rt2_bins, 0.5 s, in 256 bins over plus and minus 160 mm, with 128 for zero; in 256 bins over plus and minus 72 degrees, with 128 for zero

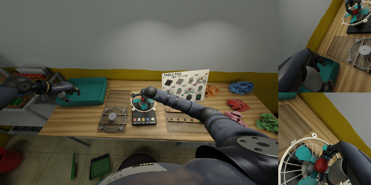R 543 -145 145, -2 -2 -100, 100 -3 -1, 31, tips 8 23 124, 25 70 125, 5 69 125, -10 43 56, -22 41 51. L 531 298 304, 6 6 -100, -68 74 0, 26, tips 15 -19 124, 15 -76 125, 6 -44 74, -10 -40 66, -21 -39 60. Camera 125 -16 752, 62 -13 -77, -21 -98 0

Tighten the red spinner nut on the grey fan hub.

0 128 128 128 128 128 128 112 132 119 128 127 136 128 128 136 128 128 127 132 128 127 132 128 128 128 128 128 128 185 128 128 128 128 128 128 128 128 128 128 128 128 128 128 128
